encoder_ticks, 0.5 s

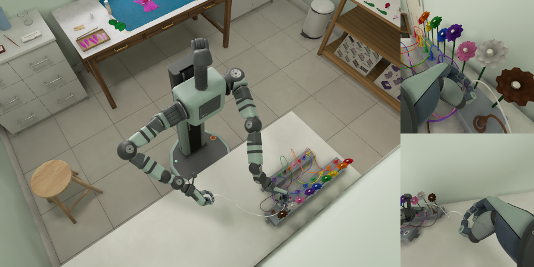R joints 143 73 5 120 -13 7 -20, 510 -255 173, 30 82 -49, 94 -34 1, 0, tips 14 30 91, 16 44 92, 6 37 56, -8 35 49. L joints 85 -14 43 34 45 30 65, 741 43 72, 80 -33 -50, -34 -94 8, 0, tips 14 -30 90, 16 -44 92, 6 -37 56, -8 -35 49. Torso joints 682. Base. Camera 850 -533 1570, -43 27 -86, 58 82 -3
3675,2877,2104,3409,1900,2126,1816,0,14,30,91,16,44,92,6,37,56,-8,35,49,3011,1886,2538,2431,2564,2390,2789,0,14,-30,90,16,-44,92,6,-37,56,-8,-35,49,682,0,0,2048

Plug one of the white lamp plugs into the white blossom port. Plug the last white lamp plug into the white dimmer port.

3675,2877,2105,3409,1900,2126,1816,0,15,34,89,16,40,90,6,37,56,-8,36,49,3012,1895,2537,2457,2566,2406,2804,0,15,-34,89,17,-41,91,6,-38,56,-8,-35,49,682,0,0,2048
